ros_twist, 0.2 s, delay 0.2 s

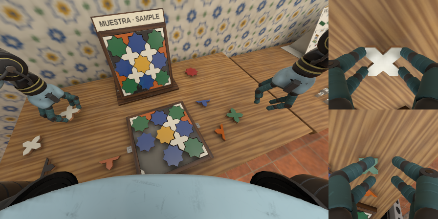R 368 -377 114, 0 0 -100, -67 -75 0, 26, tips 19 -20 131, 19 21 131, -19 21 131, -19 -21 131. L 358 394 56, 0 0 -100, 92 -39 0, 50, tips 19 33 131, 19 -33 131, -19 -33 131, -19 33 131. Base. Head 0 57. Camera 121 0 440, 54 0 -84, 0 -100 0

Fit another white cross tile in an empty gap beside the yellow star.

right_twist: {linear: {x: 0.017, y: 0.028, z: -0.040}, angular: {x: -0.01, y: 0.02, z: 0.18}}
right_gripper: {position: 0.016}
right_thumb: {thumb_x: 0.000, thumb_y: 0.001, thumb_z: -0.006}
right_index: {index_x: 0.000, index_y: -0.004, index_z: -0.001}
right_middle: {middle_x: 0.000, middle_y: 0.000, middle_z: -0.001}
right_ring: {ring_x: 0.000, ring_y: 0.002, ring_z: -0.001}
left_twist: {linear: {x: -0.018, y: -0.234, z: 0.003}, angular: {x: -0.02, y: -0.01, z: -0.21}}
left_gripper: {position: 0.035}
left_thumb: {thumb_x: 0.000, thumb_y: 0.000, thumb_z: 0.000}
left_index: {index_x: 0.000, index_y: 0.000, index_z: 0.000}
left_middle: {middle_x: 0.000, middle_y: 0.000, middle_z: 0.000}
left_ring: {ring_x: 0.000, ring_y: 0.000, ring_z: 0.000}
cmd_vel: {linear: {x: 0.000, y: 0.000}, angular: {z: 0.00}}
head: {pan: 0.00, tilt: 0.00}
